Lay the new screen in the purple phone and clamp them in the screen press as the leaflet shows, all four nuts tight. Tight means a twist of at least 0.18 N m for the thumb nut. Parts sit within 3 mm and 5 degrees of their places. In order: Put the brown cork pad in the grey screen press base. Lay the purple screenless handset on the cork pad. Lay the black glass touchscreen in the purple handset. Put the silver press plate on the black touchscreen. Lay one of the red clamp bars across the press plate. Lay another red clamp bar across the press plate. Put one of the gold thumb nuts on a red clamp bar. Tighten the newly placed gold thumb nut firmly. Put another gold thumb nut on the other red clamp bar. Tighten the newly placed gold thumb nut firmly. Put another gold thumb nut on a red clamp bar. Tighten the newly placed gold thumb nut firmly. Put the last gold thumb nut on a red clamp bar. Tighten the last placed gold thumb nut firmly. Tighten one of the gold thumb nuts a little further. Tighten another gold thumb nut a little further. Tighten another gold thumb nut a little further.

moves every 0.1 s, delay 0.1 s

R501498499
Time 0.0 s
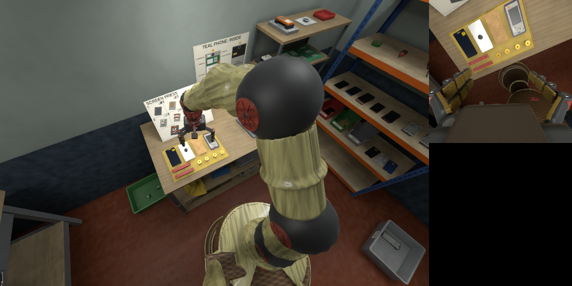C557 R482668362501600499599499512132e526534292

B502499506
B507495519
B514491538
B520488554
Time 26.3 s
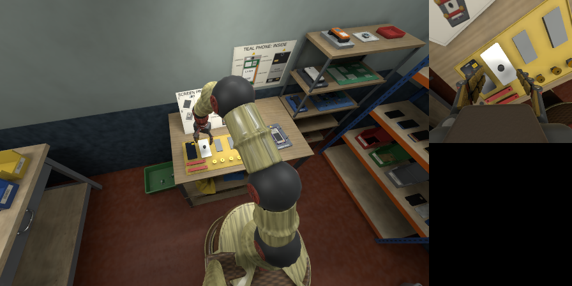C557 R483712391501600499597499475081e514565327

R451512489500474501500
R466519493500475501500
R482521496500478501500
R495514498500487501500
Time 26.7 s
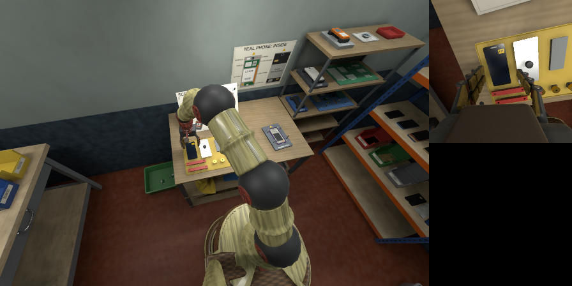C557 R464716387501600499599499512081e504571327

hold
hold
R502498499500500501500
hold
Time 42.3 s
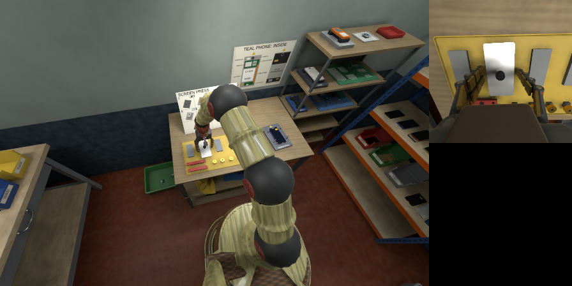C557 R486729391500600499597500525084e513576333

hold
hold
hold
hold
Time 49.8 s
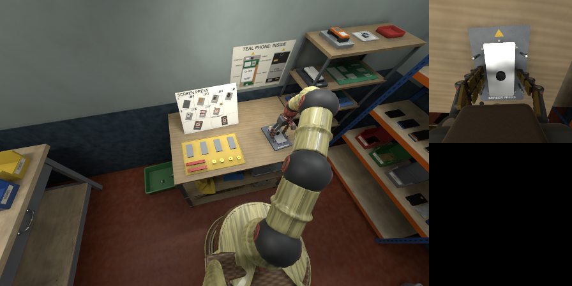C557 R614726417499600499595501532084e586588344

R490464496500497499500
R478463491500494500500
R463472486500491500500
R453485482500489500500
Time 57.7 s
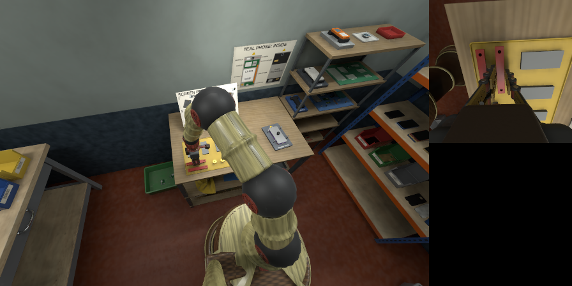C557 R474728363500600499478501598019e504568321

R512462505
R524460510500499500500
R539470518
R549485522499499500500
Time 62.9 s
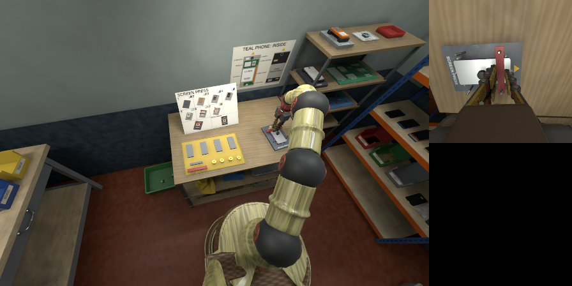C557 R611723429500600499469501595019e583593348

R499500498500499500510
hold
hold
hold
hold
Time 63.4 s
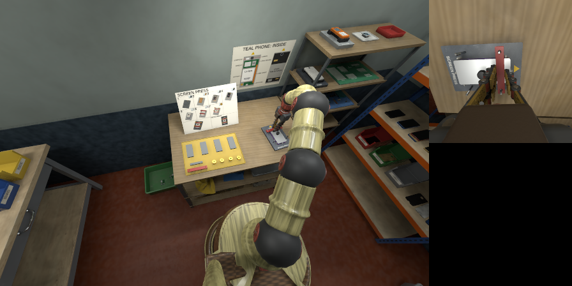C557 R611723429499600499468501595019e583593348

hold
hold
hold
hold
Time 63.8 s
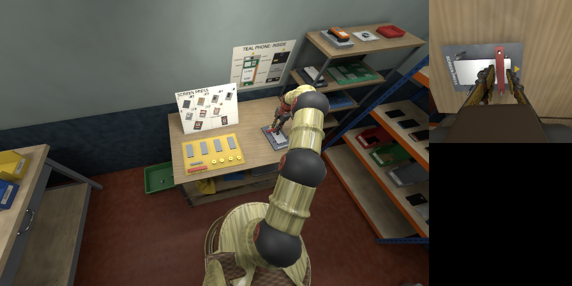C557 R611724428500600499468501595029e583593348

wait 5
R499487499
R497476497
R487466492
R473468484500501500500
R460478478
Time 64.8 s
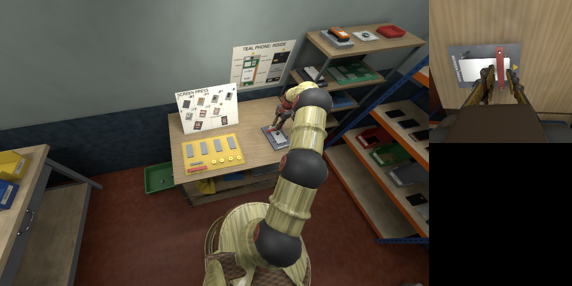C557 R609717427500600499468501595029e581587345

R453489474
R450498472499501500500
R450498473
R449498471
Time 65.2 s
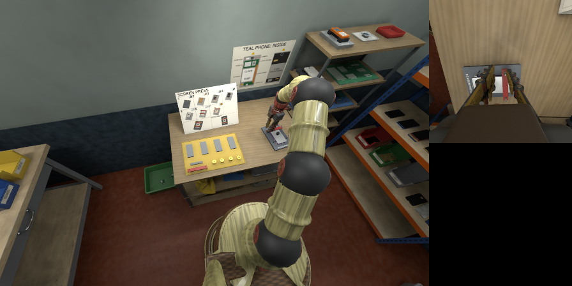C557 R593711418500600500469500595029e573575340

R449498471500501501500
R449498471
R450498471499501501500
R450498472499501501500
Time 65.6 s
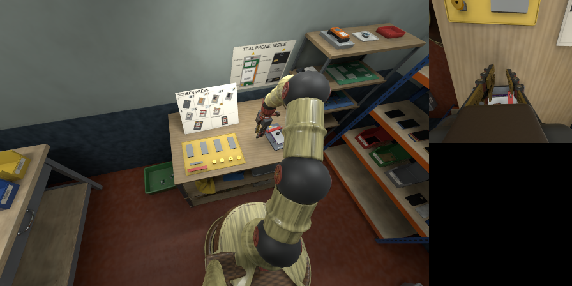C557 R573712407500600500471500596029e562566335

R450499472
R449499472500501501500
R450498472
R450497472500501500500
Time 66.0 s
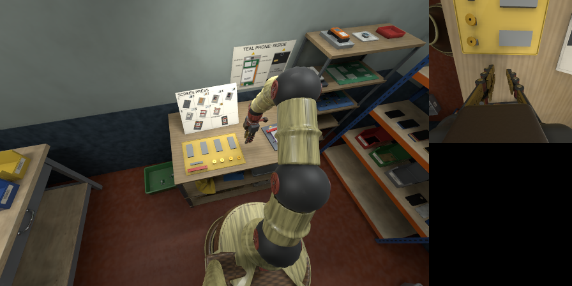C557 R553712396500600500472500596029e552561330

R450498472499501500500
R450499472499501501500
R451499472
R451499472500501501500
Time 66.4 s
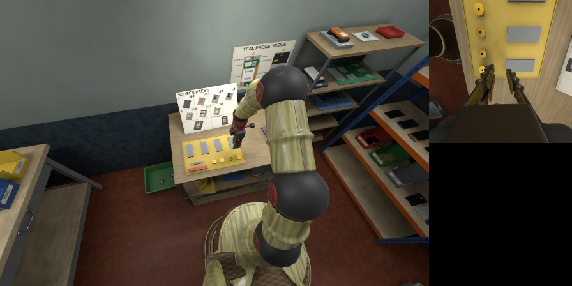C557 R534711385501600500473501596029e541557325

R451498472500501501500
R451498472499502501500
R451498472
R451499471
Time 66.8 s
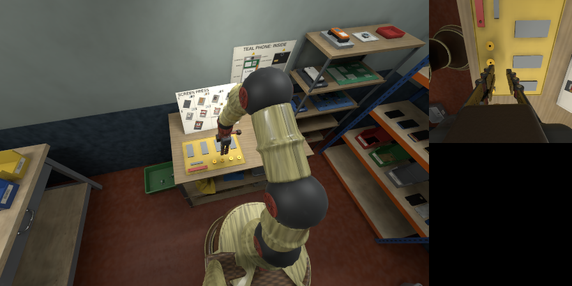C557 R514711374501600500475500597029e530555319

R451499472
R451498472500501502500
R451500472
R453506473
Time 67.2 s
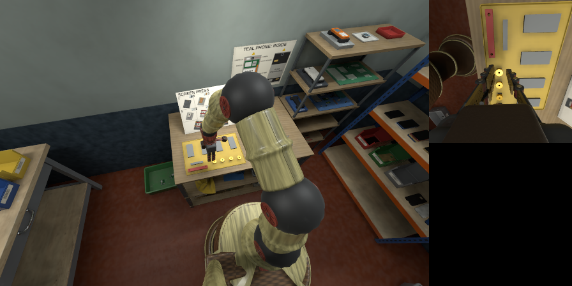C557 R495711363501600500476501597029e520554313

R457512476499501501500
R470518483
R484520491
R496514496
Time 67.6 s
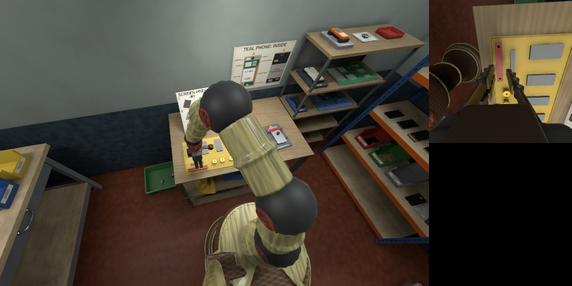C557 R478716354501600499477501597029e510557311

hold
hold
R501498499
hold
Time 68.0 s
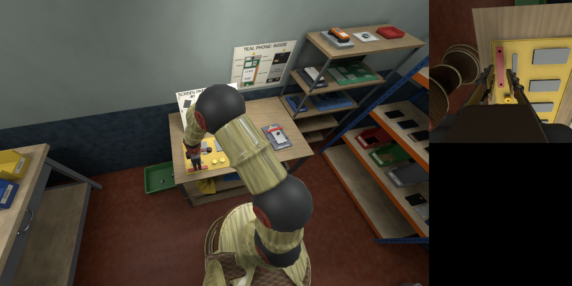C557 R477720352500600499477501597029e508559312

R500499500
hold
R502499500
hold
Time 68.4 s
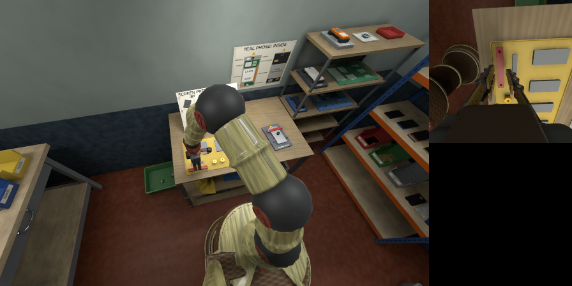C557 R477720353500600499477501597029e508559312

hold
R501498500
hold
hold
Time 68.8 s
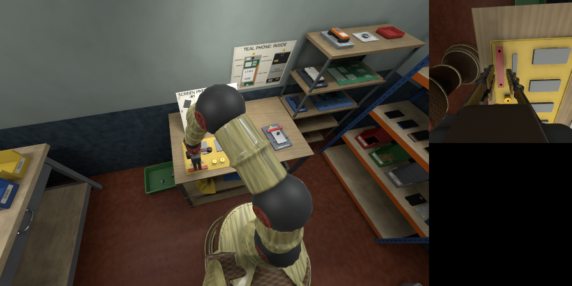C557 R477720353500600499477501597029e508560313

R501505499
R502511499
R502515498
R501513499
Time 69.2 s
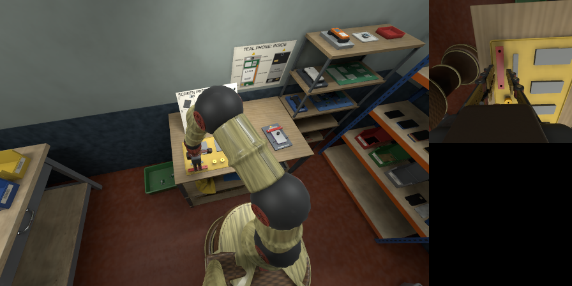C557 R477723353500600499477501597029e507561314

R501510498
R501507499
R501503499
R502501499
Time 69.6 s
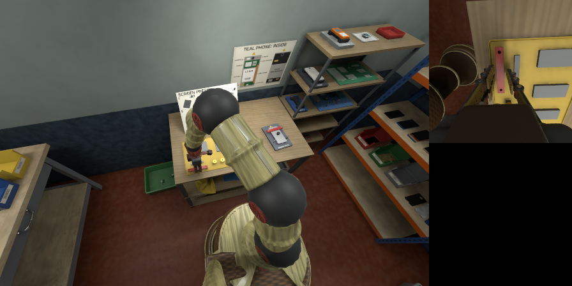C557 R477728353500600499477501597029e505565316

hold
hold
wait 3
R501498498
hold
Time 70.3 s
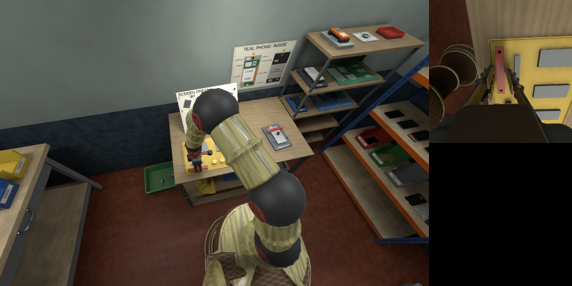C557 R477728353500600499477501597029e505565316

hold
hold
R501498499500500500484
hold
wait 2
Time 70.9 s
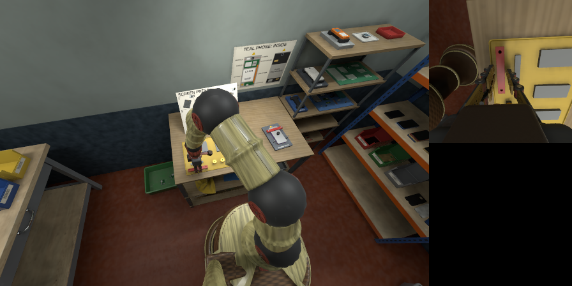C557 R477728352500600499477501597029e505565316

hold
hold
hold
R501499499500500500493
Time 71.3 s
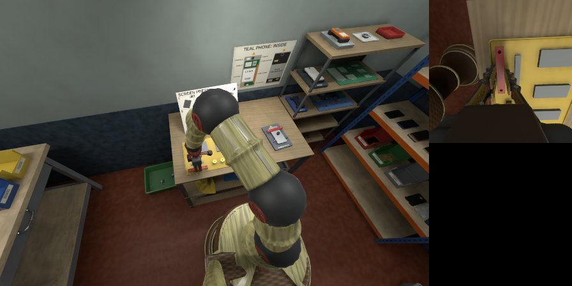C557 R477728352500600499477501597019e505565316

R501499499500500500504
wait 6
R501487499
R503475500
R511462505
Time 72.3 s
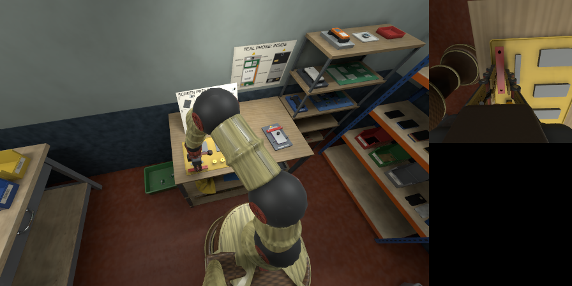C557 R478726352500600499477501597019e506564315

R524459508
R539469515
R550484519500499500500
R556496521
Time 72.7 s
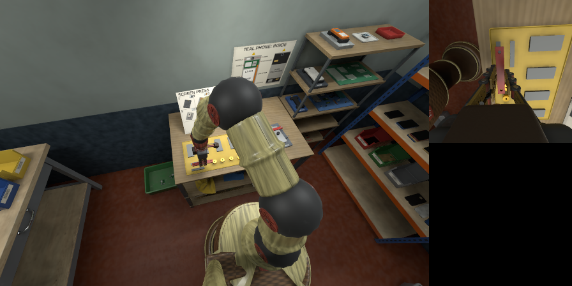C557 R488713357499600499477501597019e515554311

R557498521
R557499520501499498500
R557498520
R557498520501499499500
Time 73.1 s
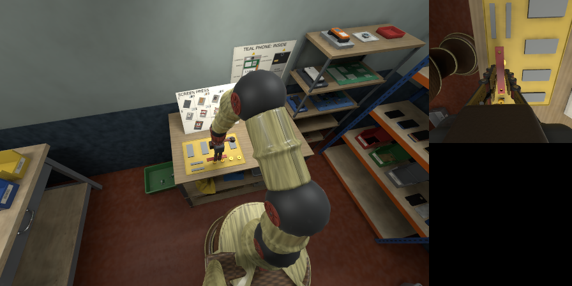C557 R509713365499600499476501597019e527553315

R558498521501499499500
R558499521
R557499521500499499500
R557499520500499499500
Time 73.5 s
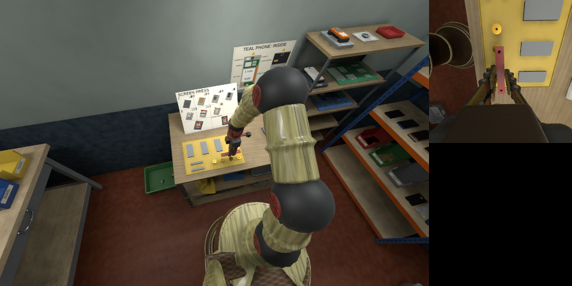C557 R531712374499600499475500597019e539554319

R557499521
R557498521501498499500
R557499521
R558499521
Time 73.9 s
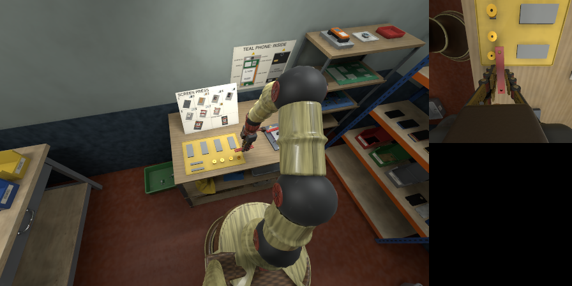C557 R553712382499600499473501596019e551556323

R558499521500499499500
R557499521
R556499520501499498500
R556499520501499498500
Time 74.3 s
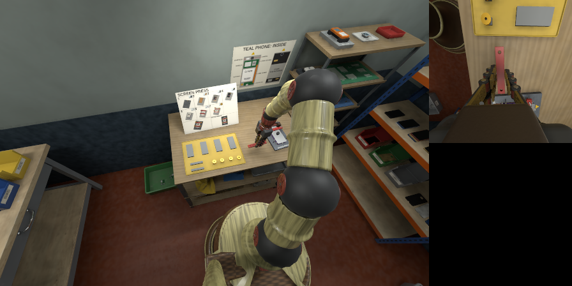C557 R575713390498600499472501596019e563560327

R556498520
R556498521501499499500
R556499521501499499500
R555499520
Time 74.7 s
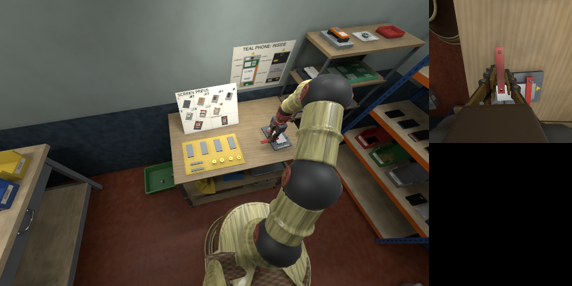C557 R597713399499600499470501595019e574566331

R552500519500499499500
R542502515
R529505510500499499500
R515503505501499499500
